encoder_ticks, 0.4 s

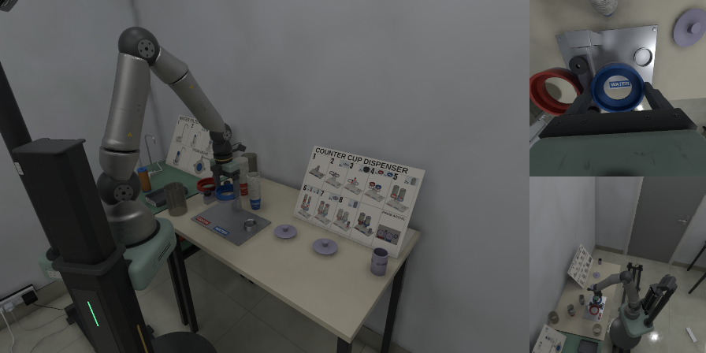R joints 44 15 7 133 -3 31 -4, 322 -220 161, 0 0 -100, -51 -86 0, 92. Torso joints 524. Base. Camera -639 -574 700, 88 19 -44, 19 -98 -5
2549,2222,2124,3564,2009,2406,1999,92,524,0,0,2048

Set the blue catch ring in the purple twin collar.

2548,2227,2122,3565,2008,2399,2000,82,524,0,0,2048
